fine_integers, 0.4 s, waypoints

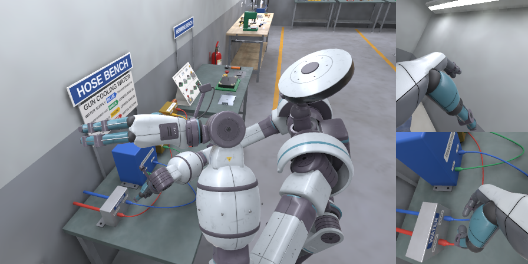R 774 201 120, 65 37 -66, -3 -86 -50, 13, tips 24 34 133, 26 82 135, 9 55 93. L 569 493 754, 95 -16 -28, -27 -87 -41, 119, tips 21 14 152, 30 -130 154, 6 -130 154. Base. Camera 255 886 1058, 23 -79 -57, -97 -26 -4
77443,20056,11962,-24817,2814,-9086,1344,2382,3445,13306,2566,8206,13532,863,5451,9294,56906,49285,75393,-22810,7198,-17665,11900,2138,1350,15194,2992,-12960,15360,576,-13011,15448,0,0,0

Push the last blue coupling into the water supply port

70634,8214,18509,-24948,403,-8518,1324,2395,3384,13336,2527,8255,13519,862,5450,9281,56870,49294,75436,-22805,7195,-17668,11900,2134,1348,15194,2992,-12955,15361,576,-13006,15449,-2,-1,0
